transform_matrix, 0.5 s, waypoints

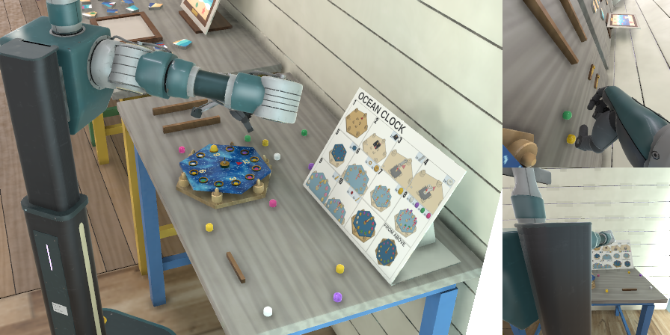R 445 -296 49, 26 -44 -86, 86 52 -1, 20, tips 17 22 106, 17 71 108, 7 44 74, -10 40 64, -22 40 58. Base. Camera -1153 -983 1049, 77 33 -55, 39 -92 0
matrix: -0.446 0.856 0.261 0.445 0.733 0.517 -0.443 -0.296 -0.514 -0.006 -0.858 0.049; gripper: 0.020; thumb: 0.017 0.022 0.106; index: 0.017 0.071 0.108; middle: 0.007 0.044 0.074; ring: -0.010 0.040 0.064; little: -0.022 0.040 0.058
base: 0.000 0.000 0.000

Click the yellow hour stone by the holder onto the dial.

matrix: -0.446 0.856 0.261 0.445 0.733 0.517 -0.443 -0.296 -0.514 -0.006 -0.858 0.106; ring: -0.010 0.040 0.066; little: -0.021 0.039 0.059
